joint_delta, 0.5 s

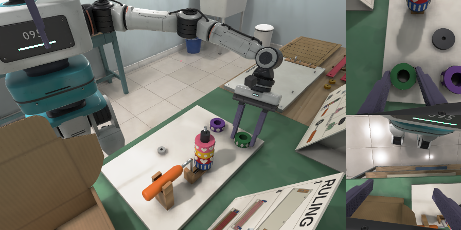R joints 141 22 -93 99 -40 98 -100, 301 -49 380, 0 0 -100, 0 100 0, 128. L joints 83 51 -95 41 118 -77 96, 582 450 37, 15 -36 -92, -93 -36 0, 53. Torso joints 345. Base. Camera 889 10 549, -67 39 -63, 54 84 -5

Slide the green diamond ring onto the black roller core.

L557511510554473452542490
